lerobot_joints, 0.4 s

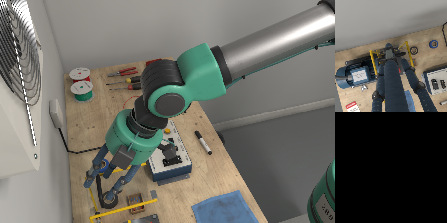R joints 7 4 32 75 0 39 -37, 883 -109 384, 49 -6 -87, 41 -86 30, 50. Torso joints 171. Camera 849 284 951, -22 -70 -68, -96 29 0
{"j1.pos": 7.3, "j2.pos": 4.5, "j3.pos": 32.2, "j4.pos": 75.0, "j5.pos": -0.1, "j6.pos": 38.5, "j7.pos": -36.6, "grip.pos": 39, "t1.pos": 170.7}

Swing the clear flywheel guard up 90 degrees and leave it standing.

{"j1.pos": 7.3, "j2.pos": -0.7, "j3.pos": 30.1, "j4.pos": 77.1, "j5.pos": -0.1, "j6.pos": 43.5, "j7.pos": -36.7, "grip.pos": 93, "t1.pos": 170.7}
